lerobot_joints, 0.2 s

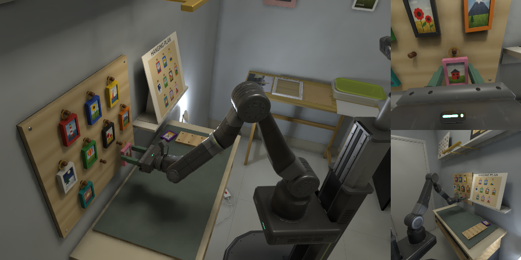R joints -3 44 91 35 -50 -24, 727 -116 213, 92 -39 0, -39 -92 -1, 57. Torso joints 419. Base. Camera 574 741 953, -10 -80 -59, -100 8 6
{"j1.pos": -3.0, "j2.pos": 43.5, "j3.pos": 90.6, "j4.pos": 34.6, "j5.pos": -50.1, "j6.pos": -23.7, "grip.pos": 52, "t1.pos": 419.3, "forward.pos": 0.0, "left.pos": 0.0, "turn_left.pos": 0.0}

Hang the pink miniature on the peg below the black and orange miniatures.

{"j1.pos": -2.3, "j2.pos": 44.4, "j3.pos": 88.0, "j4.pos": 35.1, "j5.pos": -48.0, "j6.pos": -24.8, "grip.pos": 43, "t1.pos": 419.3, "forward.pos": 0.0, "left.pos": 0.0, "turn_left.pos": 0.0}
